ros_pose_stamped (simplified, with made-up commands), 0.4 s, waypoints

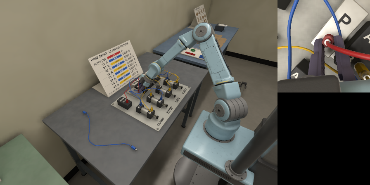R 594 12 72, 36 42 -83, 77 -64 1, 14. Base. Camera 111 682 747, 46 -61 -64, -81 -59 -1
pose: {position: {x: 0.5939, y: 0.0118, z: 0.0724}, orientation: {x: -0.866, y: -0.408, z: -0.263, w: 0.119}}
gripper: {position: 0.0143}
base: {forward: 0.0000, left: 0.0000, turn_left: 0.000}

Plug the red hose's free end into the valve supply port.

pose: {position: {x: 0.5920, y: 0.0129, z: 0.0725}, orientation: {x: -0.867, y: -0.408, z: -0.259, w: 0.118}}
gripper: {position: 0.0247}
base: {forward: 0.0000, left: 0.0001, turn_left: 0.000}
